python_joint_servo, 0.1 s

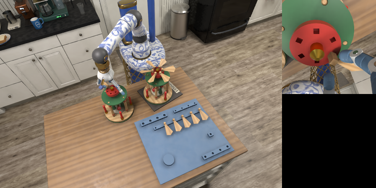R joints 18 35 -36 68 12 87 100, 432 -340 253, -16 -2 -99, -86 -50 15, 95, tips 0 -115 125, 23 13 147, -23 13 146. Torso joints 571. Base. Camera 1165 -352 1033, -59 16 -79, 36 93 -8
arm.servo_j([0.321, 0.613, -0.620, 1.191, 0.206, 1.527, 1.737])
arm.gripper.move(0.095)
arm.move_thumb(0.000, -0.115, 0.125)
arm.move_index(0.023, 0.013, 0.147)
arm.move_middle(-0.023, 0.013, 0.146)
torso.move(0.571)
base.move(0.000, 0.000, 0.000)

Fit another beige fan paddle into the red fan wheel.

arm.servo_j([0.353, 0.621, -0.580, 1.046, 0.196, 1.642, 1.606])
arm.move_middle(-0.022, 0.013, 0.146)
